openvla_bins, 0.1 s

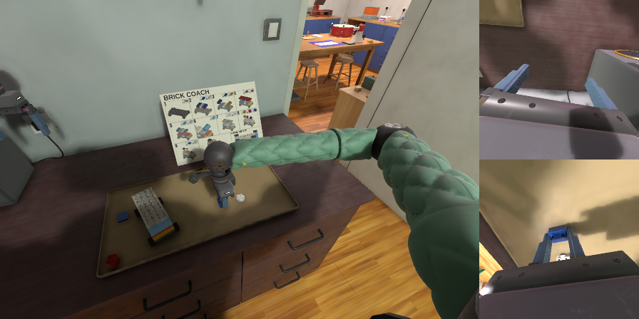R -60 147 715, 0 75 66, -41 -61 68, 30. L -655 -79 605, 0 75 66, -98 14 -16, 110. Camera 607, 0 -75 -66

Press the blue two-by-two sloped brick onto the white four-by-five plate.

128 128 128 128 128 128 0 128 128 128 128 128 128 255
